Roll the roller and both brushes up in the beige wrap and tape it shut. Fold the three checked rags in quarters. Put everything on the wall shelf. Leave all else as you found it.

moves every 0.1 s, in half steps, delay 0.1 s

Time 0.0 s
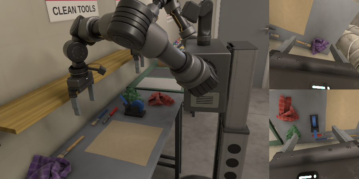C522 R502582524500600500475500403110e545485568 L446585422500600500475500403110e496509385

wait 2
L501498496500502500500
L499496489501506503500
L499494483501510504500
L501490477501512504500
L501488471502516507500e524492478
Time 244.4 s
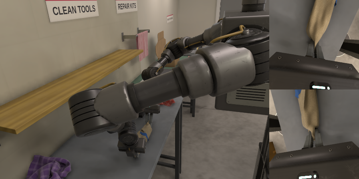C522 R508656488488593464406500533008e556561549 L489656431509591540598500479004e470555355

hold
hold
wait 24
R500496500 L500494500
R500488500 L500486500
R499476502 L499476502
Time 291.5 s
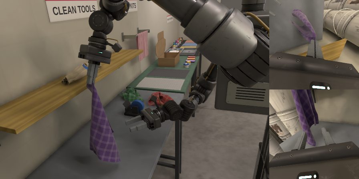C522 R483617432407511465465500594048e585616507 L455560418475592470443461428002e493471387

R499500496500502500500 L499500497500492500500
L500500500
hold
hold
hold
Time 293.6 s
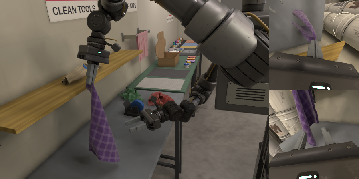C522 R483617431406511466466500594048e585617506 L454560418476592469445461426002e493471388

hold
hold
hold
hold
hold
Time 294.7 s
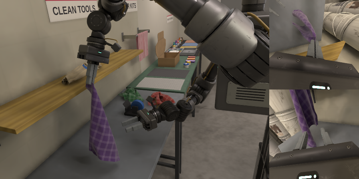C522 R477617432407510464464500593042e579615507 L454560418476592469445461426002e493471388

R463500496
R463498496500498500496
R466500493
R465502491
R466504487
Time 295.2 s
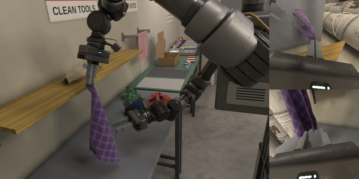C522 R467617430408510463463500593038e571612504 L454560418476592469445461426002e493471388

R468504488
R474502489
R484502493500500500497
hold
R500500500
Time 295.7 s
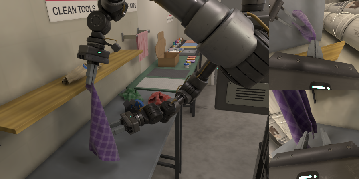C522 R460618427408510463463500593035e567611500 L454560418476592469445461426002e493471388

hold
hold
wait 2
R500500500500500500491
hold
hold
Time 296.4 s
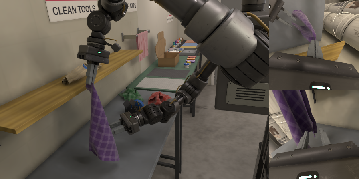C522 R460618427408510463463500593027e567611501 L454560418476592469445461426002e493471388

R500498500
R500498500500500500490
R500500500
hold
hold
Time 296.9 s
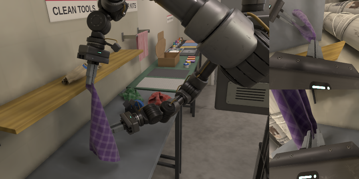C522 R460618427408510463463500593016e567611501 L454560418476592469445461426002e493471388

R500500500500500500492
hold
R500498500500500500494
hold
hold
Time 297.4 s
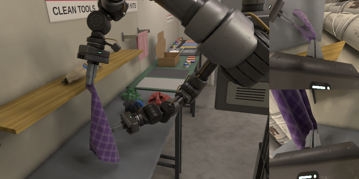C522 R460618427408510463463500593002e567611501 L454560418476592469445461426002e493471388

hold
hold
hold
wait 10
R505494504501498498500 L502500501503500499500
R510486508504496495500 L503500499505500497500
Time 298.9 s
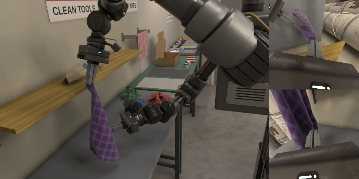C522 R461617428408511462462500593002e567611501 L454560418476592470445461426002e493471387

R516476516505494491500 L504500499508502496500
R521468519504492489500 L508500501508504494500
R524464523506492487500 L508502501510504495500
R524462523506492487500 L508502501510502495500
R524462523506492487500 L508502501510502495500
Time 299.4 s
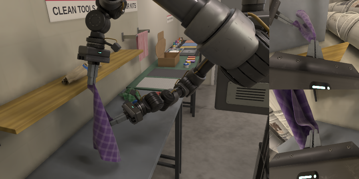C522 R466609433412522458457500590002e566605514 L456561418479595478442470425002e491470380

R524464523506490487500 L508502501511504493500
R525464521506490487500 L508502501511504493500
R526466523507492485500 L508504502513502492500
R530468524509492484500 L511508504513502492500
R532472525509490484500 L512510502516504490500
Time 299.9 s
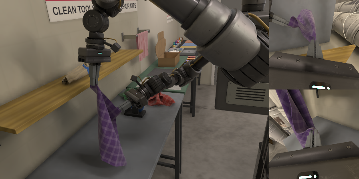C522 R474599439419535453450499586002e561594528 L459562419485598489438482424002e488471371

R532474525509490484500 L514510502516504490500e474526451
R536476526512488483500 L513512504516504489500
R536478526513488481500 L513514504518502489500
R537480527513490479500 L516514503518502489500
R539480528513490479500 L518514504519502487500
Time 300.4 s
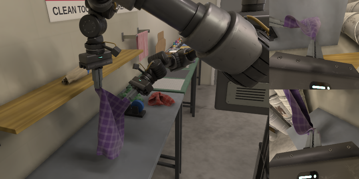C522 R483593447430552451442499582002e553574539 L462565420494600505435500424002e482478359

R540480526513490481500 L517514506519502487500
R540482526513490481500 L517518506518502489500
R541482528515488480500 L519522506519502487500
R543486529518488478500 L518526508519502487500
R545488529518488478500 L518532508521500488500
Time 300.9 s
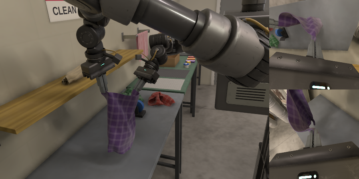C522 R494588455444569453435499576002e548552545 L467571422505597522434520427002e478487348

R548490528518488478500e491414514 L521538507521498488500
R548492528520488477500e491404510 L523542507521498488500
R550492529520488477500e493406502 L522544509521498488500
R548494528518488478500e499416504 L520542509519498487500e493534477
R537496523514492483500e500434500 L515532507516500490500e494538475
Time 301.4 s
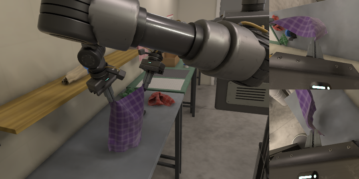C522 R507586463463585462427499569002e547530548 L473582424515591539439540432002e474499338

R524496516510494489500e499452496 L511520506510500495500
R512498508504496493500 L506510502505498497500
R504498501501498496500
hold
hold
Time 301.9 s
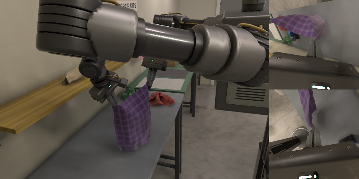C522 R510585465469588465426500567002e547524548 L474585425517588544440545433002e473504335

hold
hold
hold
hold
hold
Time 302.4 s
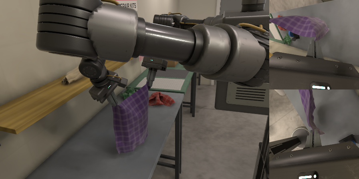C522 R510585465469588465426500567002e547524548 L474585425517588544440545433002e473504335

R502500501
hold
hold
hold
hold
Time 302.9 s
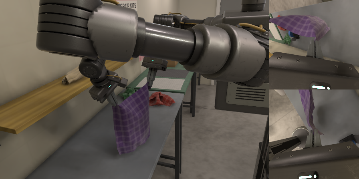C522 R510585465469588465426500567002e547524548 L474585425517588544440545433002e473504335

hold
hold
hold
hold
hold
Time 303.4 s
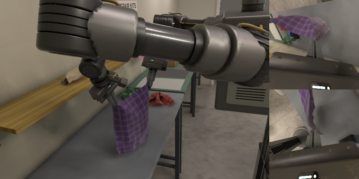C522 R510585465469588465426500567002e547524548 L474585425517588544440545433002e473504335

hold
hold
hold
hold
hold
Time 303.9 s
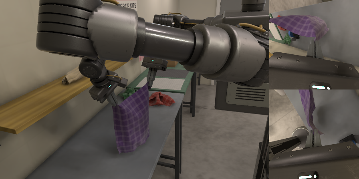C522 R510585465469588465426500567002e547524548 L474585425517588544440545433002e473504335

hold
hold
hold
hold
hold
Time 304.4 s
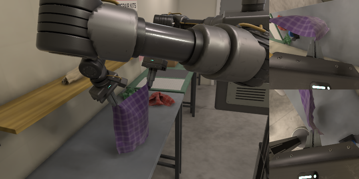C522 R510585465469588465426500567002e547524548 L474585425517588544440545433002e473504335

hold
hold
hold
hold
hold
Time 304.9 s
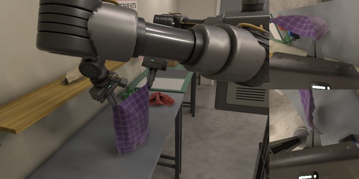C522 R510585465469588465426500567002e547524548 L474585425517588544440545433002e473504335

hold
hold
R494500504500498500500 L496500501
R489500509500496500500 L490500505
R480500517501494498500 L484500510502502501500
R471500524503494499500 L479500514501500503500
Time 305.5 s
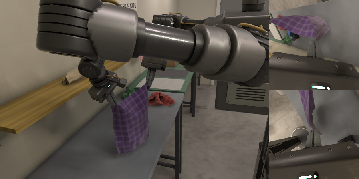C522 R508585466470589465424500565002e548524549 L472585425517588544440545434002e473504336

R468498527502494501500 L474500515
R467498529502494501500 L472498514501500503500
R468498527503492499500 L475498513501500503500
R468500527503492499500 L475498513501500503500
R468500527502494501500 L473500512501500503500
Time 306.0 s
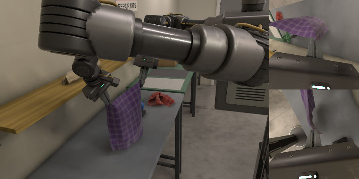C522 R499585474473590465420500560002e549525550 L465585429515588545439544434002e472505341

R469504525500494500500 L472504514501498504500
R470510526 L474510517501498504500
R475518524500498500500 L474518515
R489528513 L485528506501498503500
R504534499 L501534496501496503500e497514497
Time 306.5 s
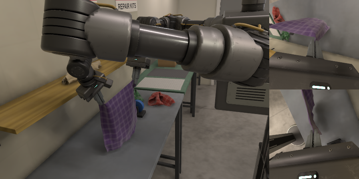C522 R492588481475590464418500557002e550528551 L458588433513588545439543434002e470507345

R516534489 L517534487501494498500
R525530483 L525530481501494498500
R527528481 L526528479499494497500
R527528481499500497500 L527528481499496496500
R527528481495500496500 L527528481499496496500
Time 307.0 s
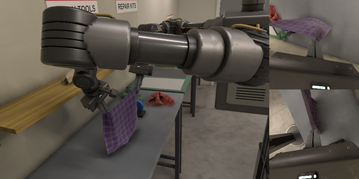C522 R497597477475590464418500557002e550534551 L463597429511588545443543430002e470512341

R527528481495500496500 L527528481499496496500
R527526481495498496500 L527526481499496496500
R528526480495498496500 L528526480499496496500
R530528480495500496500 L528526480499496496500
R530528480 L530528480499496496500e502512488
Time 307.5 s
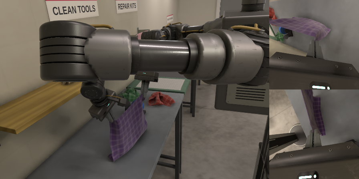C522 R504604472478589460418505557002e551541551 L471604424513588545447545428002e470517336

R528528480496500499500 L528528480499496496500e502512486
R527526481495500496500 L527526481499496496500
R527528481495500496500 L528528480499496496500
R527528481495500496500e506522500 L528528480499496496500
R527528481494500498500e508520501 L525528481499496496500
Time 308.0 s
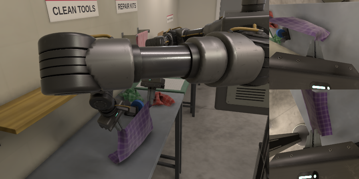C522 R512612467480588457418510557002e553548551 L478612419515588545451546426002e471522331

R527528481e507526498 L527528481499496496500
R527528481496500499500 L527528481500496494500
R527528481495500496500 L525530481500496494500
R525528481 L525528481501496496500
R525530481497500497500 L527528481501496496500
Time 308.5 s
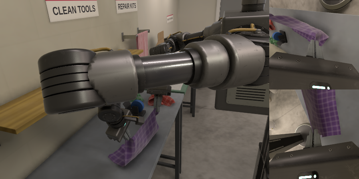C522 R519620462482587453419514557002e555555550 L485620414517587546456548424002e472528327

R527530481495500496500 L527530481499496496500
R526528483 L527528481499496496500
R521520488496500499500 L519520487499498496500
R514512490 L511514491501498496500
R506506496 L506506496501498498500
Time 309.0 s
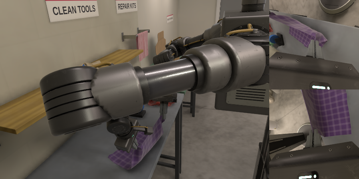C522 R525627457483585451419517556002e557562549 L491626409519587546460550423002e473534324

hold
L500500500
hold
hold
hold
R498500506501500498500 L496500505
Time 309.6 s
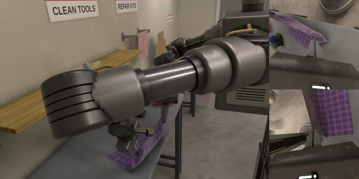C522 R525627457483585450419517556002e557563549 L492627409519586546461550423002e473534324

R494502511501500496500 L491500514500498500500
R489502520502502492500 L484502524499496497500
R484504529501504490500 L479504533499494497500
R484504530501504490500 L476504536499494497500
R484504530501502490500 L476504536499492497500
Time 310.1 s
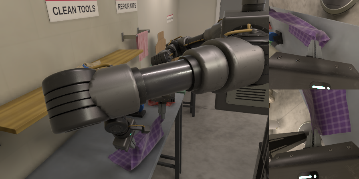C522 R522628463488587452422522558002e557560551 L487628416519587546465550421002e471535330

R480508529504502489500 L474506534499492497500
R476512528502500488500 L474512529499492496500
R475516525502498488500 L472516527500490494500
R474520523502498488500 L471520524500490494500
R472522520500498487500 L472520522499490496500
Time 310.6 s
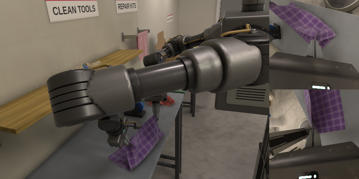C522 R516632470498589454424529558002e554558549 L480631424519586547474551418002e469538338

R474522521499498489500 L474522521499490496500
R476524522499498489500 L475524519499490496500
R477526520500498487500 L475526519500490494500
R477528518499498489500 L477528518500490494500
R477530518499498489500 L478530516500490494500
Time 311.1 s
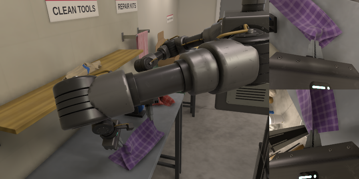C522 R509638475509588453427538557002e549559544 L473638429520585548484551416002e469544344

R480532517499498489500 L478532516499490496500
R480532517499498489500 L478532516499490496500
R482534515499498489500 L480532515498490493500
R482536515499498491500 L481534513498490493500e506536521
R483536513499498491500 L483536513500492494500
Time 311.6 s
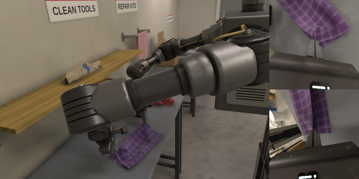C522 R504648480519586452430546554002e542561535 L467647433520585549494551414002e470552350

R486534512499498491500 L484536510500492494500
R489526509500498494500 L487526508500494494500
R491516508 L492516506499496496500
R496508505501500498500 L497508503
hold
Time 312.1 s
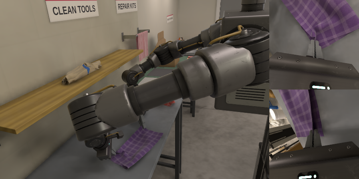C522 R501654482524584452432550553002e537563527 L464654435522584550501551414002e471557354

hold
hold
hold
R500498500498500499518 L500498500500498500518
L499496497
R501498498500500500500 L499496497500500500500
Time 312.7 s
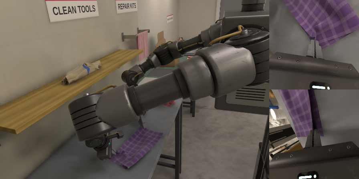C522 R501654482524584451432550553010e537563527 L464653435522584550501551414012e471557354

R501496498
L501498498
L499498497
R500498500
R500496500 L498498499
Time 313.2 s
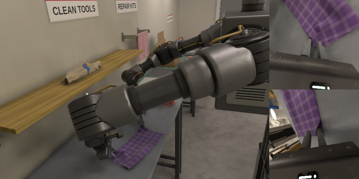C522 R501653482524584451432550553020e537562527 L464653434522584550501551414020e471557353

R499492502501500503500 L496494499499502502503
R498488506504500506506 L494488498499506504506
R495480509507500511500 L490480497498510508500
R494472511510502514509 L487474496497514510503
R496468507514506515500 L487472494496518511500
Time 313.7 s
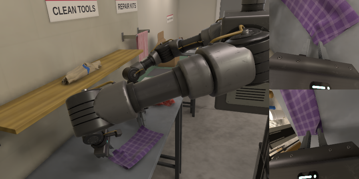C522 R500649484517588456429542556029e540559533 L461649434521586547493550413029e470553354

R498468499516512516500 L494474494494522513500
R499470491517518514500 L501476492493524515500
R500472487517520512503 L505478491493524515503
R501474485517522514500 L506480489493524515500
R501474485515522513500 L505480491496526513500
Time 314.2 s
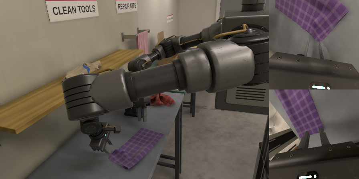C522 R500641482499595469435523572032e544556540 L461643432518591538468542415032e468544357

R501474484515522511500 L505480491494526513500
R501474485518522510500 L505482491494524513500
R502482488514516509500 L504486493496518511500
R501488492508510507503 L503490497498512508503
hold
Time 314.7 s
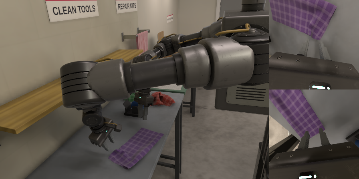C522 R500635478486597482447508584032e543554539 L462638430515594531448534422035e467538358

R500498500 L500498500
hold
hold
hold
hold
hold
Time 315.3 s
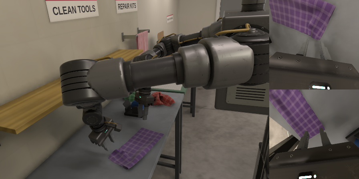C522 R500635478486597482447507584035e542554539 L462638430515594531447534422035e467538358

R500502500e499492497 L502502501e500496506
Re499488496 Le501492509
Re501490496 Le501492509
Re504490495 Le504492508
Re504488495 Le503490509
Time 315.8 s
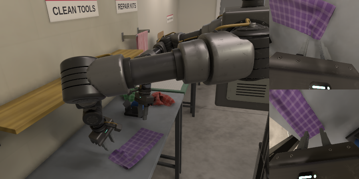C522 R500635478486597482447507584035e543551538 L463638430516594530448534422035e467536360

Re504486493 Le503490509
R502500501e504488495 L500500500e503492509
Re504490495 Le504492508
hold
Re501494498 L500498500e501496503
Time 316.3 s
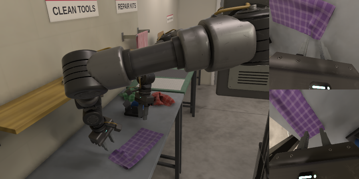C522 R500635478486597483447507584035e544548537 L463638430516594530447534422035e468533362

hold
hold
hold
R500498500
hold
R500498500501502498500 L502498501499504502500
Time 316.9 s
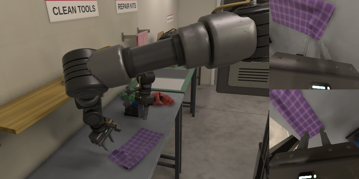C522 R500635478486597482447507584035e544548537 L462638430515594531447534422035e468533362

L504498499501510504500
R499500502501504498500 L508498501504518508500
R500502506501508498500 L513496500507526511500
R500500506501508498500 L513494500506530515500
R500500506501508498500 L515494501506532515500
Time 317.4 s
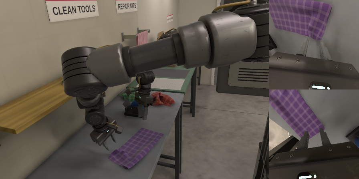C522 R500635479487598484451508587035e543548537 L465637430513594531431531434035e468532361

R500500506501508498500 L515494501508534515500
R500502506499510496500 L515494499508534515500
R500502506499510496500 L515494501508534515503e500502487
R501502504501508496500 L516496501506532515500
R501502504501508498500 L517496499506532515500e501502485
